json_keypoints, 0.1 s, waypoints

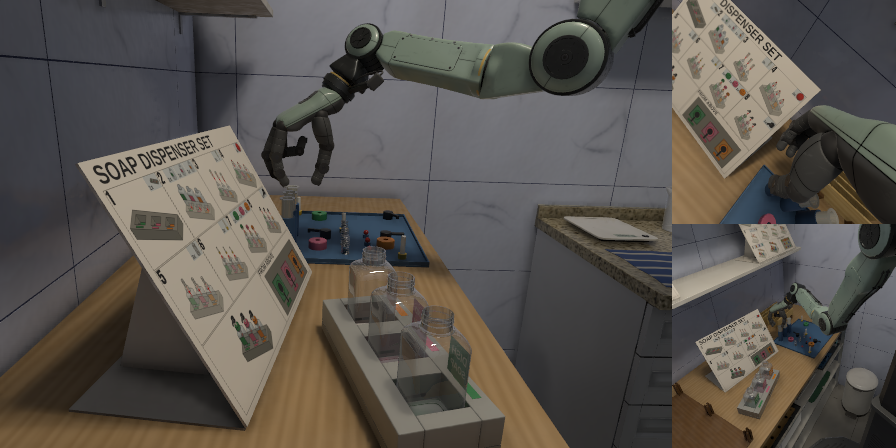R 689 -17 174, 0 1 -100, 82 57 1, 41, tips 19 26 148, 31 86 150, 8 86 150, -14 48 79. Base. Camera 295 766 341, 36 -89 -28, -92 -39 4
{"arm": {"points": [689.2, -18.6, 294.2, 664.0, -34.5, 174.0, 714.5, 0.5, 174.5], "thumb": [19.3, 25.7, 148.2], "index": [30.7, 86.1, 150.1], "middle": [7.7, 86.3, 149.8], "ring": [-13.6, 48.4, 79.4]}, "base": [0.0, 0.0, 0.000]}

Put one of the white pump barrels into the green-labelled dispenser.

{"arm": {"points": [717.7, -44.2, 292.2, 689.9, -57.6, 172.1, 746.0, -30.2, 172.3], "thumb": [19.1, 25.5, 148.2], "index": [30.7, 85.8, 150.1], "middle": [7.7, 86.9, 149.5], "ring": [-13.6, 48.4, 79.5]}, "base": [0.4, 0.0, 0.001]}
